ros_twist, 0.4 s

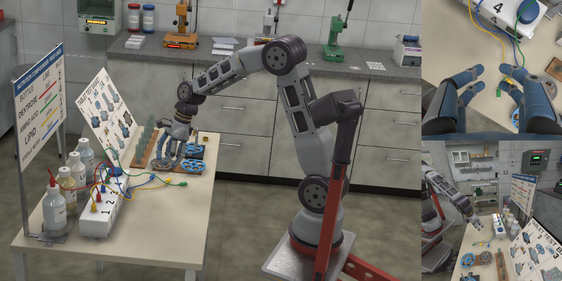R 857 10 134, 19 27 -94, 83 -56 1, 26, tips 18 -20 146, 18 21 147, -18 21 147, -18 -21 147. Base. Camera -1 1514 1025, 38 -82 -42, -89 -45 7

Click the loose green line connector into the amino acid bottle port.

twist: {linear: {x: -0.036, y: -0.130, z: -0.135}, angular: {x: -0.53, y: 0.34, z: 0.03}}
gripper: {position: 0.026}
thumb: {thumb_x: 0.000, thumb_y: 0.000, thumb_z: 0.000}
index: {index_x: 0.000, index_y: 0.000, index_z: 0.000}
middle: {middle_x: 0.000, middle_y: 0.000, middle_z: 0.000}
ring: {ring_x: 0.000, ring_y: 0.000, ring_z: 0.000}
cmd_vel: {linear: {x: 0.000, y: 0.000}, angular: {z: 0.000}}
